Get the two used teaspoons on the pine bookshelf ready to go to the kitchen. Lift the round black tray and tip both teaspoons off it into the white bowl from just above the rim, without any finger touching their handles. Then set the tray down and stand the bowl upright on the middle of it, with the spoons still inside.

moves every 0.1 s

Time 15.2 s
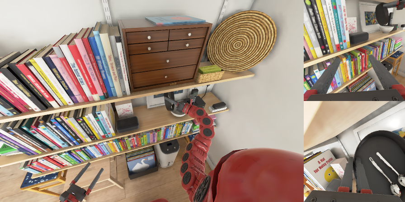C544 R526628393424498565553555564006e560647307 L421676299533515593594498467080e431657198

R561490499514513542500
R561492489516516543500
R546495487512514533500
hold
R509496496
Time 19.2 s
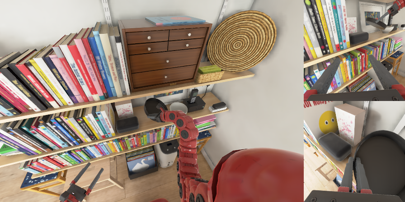C544 R495660375436562546559501581006e546646303 L421676299533515593594498467080e431657198

R490549496500491475500
R493546497499492475500
R495541498499493476500e488496511
R497535499499494478500e488495511
R498531499500494481500
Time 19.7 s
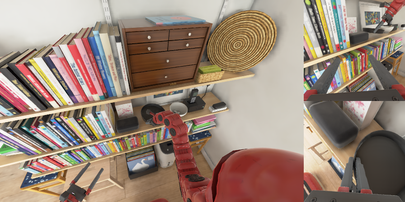C544 R492677374454580538548486587006e541645307 L421676299533515593594498467080e431656198

R500528500500495485500
R500526499499496489500
R501521499500498493500
R500516499
R501510499501500498500
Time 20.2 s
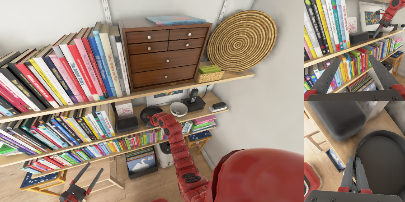C544 R491687374462586535542482589006e538645309 L421676299533515593594498467080e431656198

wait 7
R501499500
hold
hold
R501499500500500500519
hold
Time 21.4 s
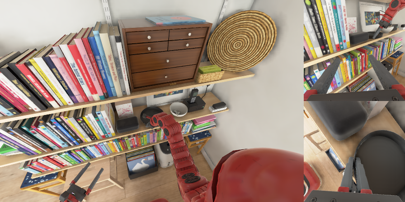C544 R491688374463586535542482589006e537646309 L421676299533515593594498467080e431657198

hold
hold
hold
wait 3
R500494497
R499484496
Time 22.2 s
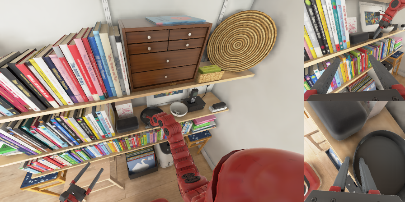C544 R491688375463586535542482589025e537646309 L421676299533515593594498467080e431657198

R504472498501502500500
R512463503501506501500
R524463511502512501500
R536468519502517502500e515486507
R546475526503520502500e519489507
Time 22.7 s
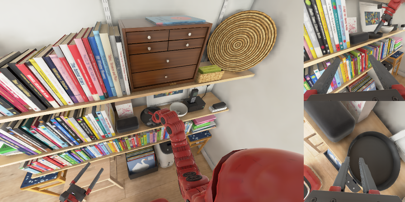C544 R497676377466585540551481584025e539641310 L421676299533515593594498467080e431657198

R552479529503522502500e521490507
R555482531503523502500e520492507
R556484532504523502500e519492508
R558487533504523502500e518493508
R558490532504523502500e518494508
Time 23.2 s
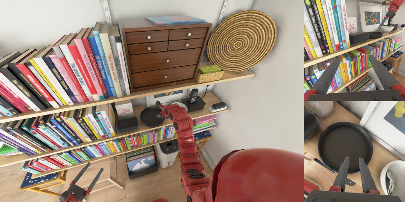C544 R518670389477582552574480564025e547638313 L421676299533515593594498467080e431657198

R556493530504521502500
R552495527503520501500
R545496523503517501500
R537496519503514500500
R527497514502510500500
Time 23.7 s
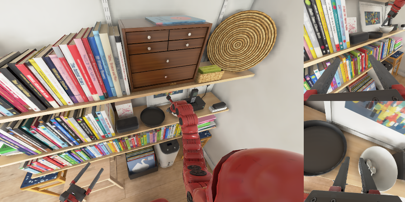C544 R536668399489580559587480544025e553636316 L421676299533515593594498467080e430657198

R516498508
hold
R503498500501501500500
hold
hold
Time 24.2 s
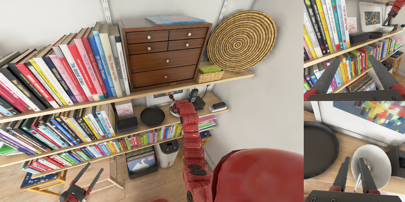C544 R541667402493579561590479538025e553636317 L421676299533515593594498467080e430657198

hold
R499506500500502500500
R498513501500503500500
R499520501500503500500e489512497
R501521501
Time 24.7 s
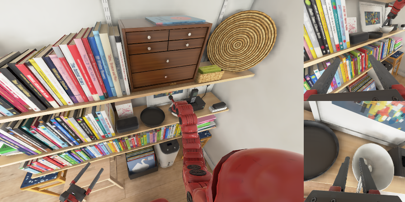C544 R541671402494579560591480536025e552637316 L421676299533515593594498467080e430657198

R503519501
R504516501
hold
R502505499
hold
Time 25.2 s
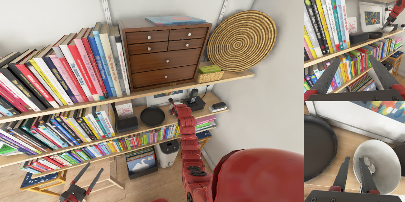C544 R542677403495579561591479535025e551641315 L421676299533515593594498467080e430657198

hold
hold
R500499499500501500475
hold
hold
hold
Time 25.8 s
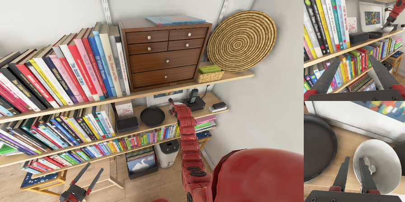C544 R542678403495579561592479534022e551641315 L421676299533515593594498467080e430657198

hold
hold
hold
hold
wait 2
R499489499
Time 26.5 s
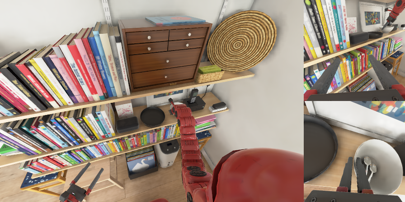C544 R542678403495579560592480534010e551641315 L421676299533515593594498467080e431657198

R495480498
R486469496501499499500e487490506
R477465493501498499500e480489506
R464469490501496500500
R454479488501495500500
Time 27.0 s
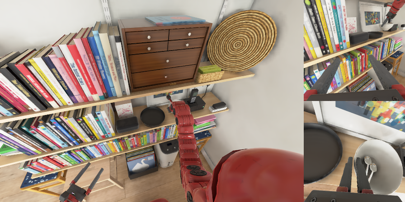C544 R536668401495579561591480535009e546637317 L421676299533515593594498467080e430656198

R447489486500494500500e457501495
R444494485500494499500e449503492
R443495483500494499500e443502489
R443496483501494500500e444502486
R443497483501494500500e445500484
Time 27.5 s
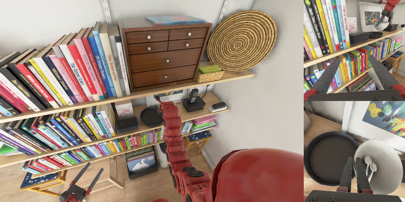C544 R515666396490579560588480542009e528638314 L421676299533515593594498467080e431657198

R444498483501494500500e446498483
R446499484500495499500e448495482
R449501484500495499500e451494481
R456508486500495499500e459496481
R465515488
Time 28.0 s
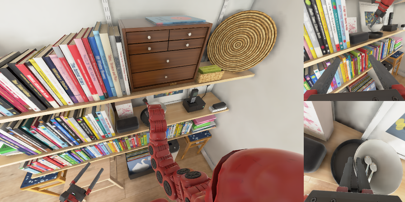C544 R494667390485579559585480548009e508637307 L421676299533515593594498467080e431657198

R476520491
R486521495
R493520496
R498516497
R500509498
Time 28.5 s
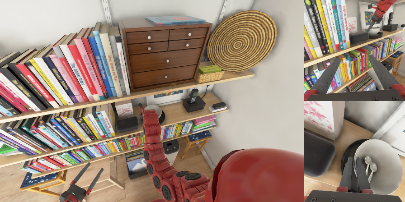C544 R487675388484580559584480550009e504640303 L421676299533515593594498467080e431657198

R501503498501500499500
hold
hold
R501499500500500500515
hold
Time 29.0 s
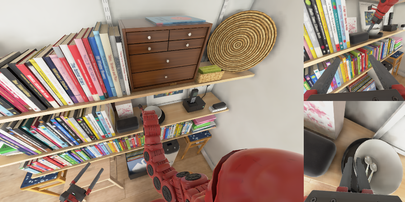C544 R487677388484579559584480550009e504641302 L421676299533515593594498467080e431657198

hold
hold
hold
R501499499
R501497499
R499489498
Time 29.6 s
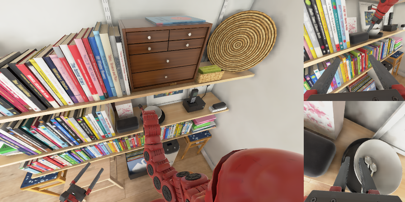C544 R487676388485579559584479550024e504640302 L421676299533515593594498467080e431657198

R497479495
R494471485
R491469474e480486481
R489474461e471485466
R488482451500500500500e468487454
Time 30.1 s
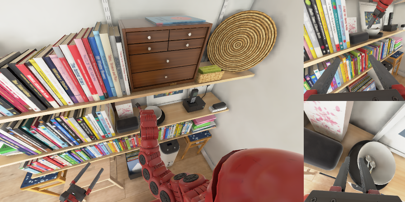C544 R484666380484579559584479550024e499636298 L421676299533515593594498467080e431657198

R489490448e468487449
R492494451e472486449
R494497458e479489457
R496498465e484489465
R497498477
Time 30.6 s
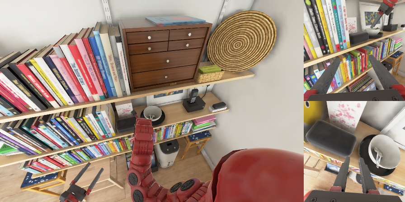C544 R480664363484579559584479550024e489632279 L421676300533515593594498467080e431657198

R499498487
hold
hold
hold
hold
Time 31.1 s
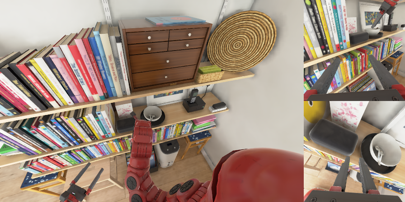C544 R480664361484579559584479550024e487631276 L421676300533515593594498467080e431657198

hold
hold
hold
hold
hold
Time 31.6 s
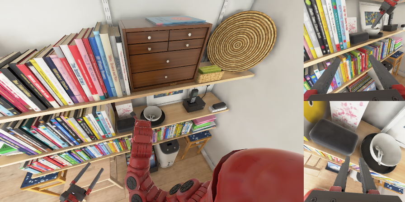C544 R480664361484579559584479550024e487631276 L421676300533515593594498467080e431657198

done
